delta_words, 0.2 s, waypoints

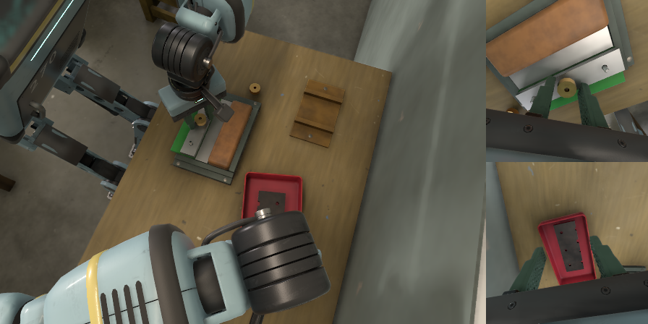R 32 504 17, 1 100 0, -99 1 10, 63. L -91 612 321, -1 100 0, -86 -1 -52, 33. Base. Camera 663, 0 94 34, 100 0 0

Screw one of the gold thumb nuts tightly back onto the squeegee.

R down 1 L near 1 tipaway 1 ccw 53 B501500500
